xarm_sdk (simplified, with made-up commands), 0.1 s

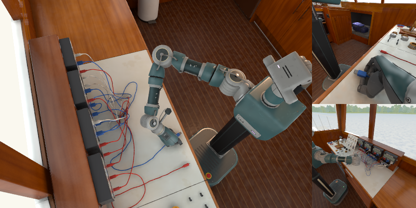R 317 -186 817, -52 5 -85, 4 100 4, 11, tips 18 28 106, 17 66 108, 6 43 74, -10 40 66, -22 39 59. Base. Camera 740 -7 1985, -35 -30 -89, -77 64 8
arm.set_servo_cartesian([317.2, -185.7, 816.7, 177.6, -31.6, 178.9])
arm.set_gripper_position(99)
arm.move_thumb(18.3, 28.4, 105.8)
arm.move_index(17.3, 66.0, 107.7)
arm.move_middle(6.2, 43.2, 74.2)
arm.move_ring(-10.2, 40.1, 66.2)
arm.move_little(-21.8, 39.5, 59.0)
base.move(0.0, 0.0, 0.0)

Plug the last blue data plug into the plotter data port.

arm.set_servo_cartesian([317.1, -184.0, 816.3, 177.5, -31.6, 178.9])
arm.set_gripper_position(43)
arm.move_thumb(17.3, 32.4, 106.8)
arm.move_index(17.3, 61.1, 107.7)
arm.move_middle(6.2, 43.9, 73.9)
arm.move_ring(-10.4, 40.3, 65.8)
arm.move_little(-21.3, 39.7, 58.3)
base.move(-0.1, 0.0, 0.0)
